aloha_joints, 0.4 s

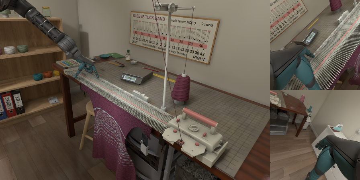R joints -19 48 54 122 67 -93 -4, 369 -543 1006, 0 0 -100, 100 0 0, 96, tips 15 -12 123, 21 106 124, 4 106 125, -13 107 122. L joints 62 116 -102 119 35 -26 70, 310 594 807, 0 -1 -100, -89 -46 0, 89, tips 13 31 114, 21 -106 124, 5 -40 64, -10 -38 59. Torso joints 464. Base. Camera 642 -410 1224, -3 90 -43, 100 6 6
[1.077, 2.019, -1.782, 2.079, 0.616, -0.453, 1.223, 0.92, 0.013, 0.031, 0.114, 0.021, -0.106, 0.124, 0.005, -0.040, 0.064, -0.010, -0.038, 0.059, -0.339, 0.840, 0.941, 2.126, 1.162, -1.632, -0.067, 1.00, 0.015, -0.012, 0.123, 0.021, 0.106, 0.124, 0.004, 0.106, 0.125, -0.013, 0.107, 0.122, 0.464, 0.000, 0.000, 0.000]

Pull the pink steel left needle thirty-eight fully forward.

[1.108, 2.018, -1.836, 2.090, 0.543, -0.457, 1.277, 0.92, 0.013, 0.031, 0.114, 0.021, -0.106, 0.124, 0.005, -0.039, 0.065, -0.010, -0.038, 0.059, -0.339, 0.839, 0.943, 2.125, 1.162, -1.632, -0.068, 1.00, 0.015, -0.012, 0.123, 0.021, 0.106, 0.124, 0.004, 0.106, 0.125, -0.013, 0.107, 0.122, 0.464, 0.000, 0.000, 0.000]
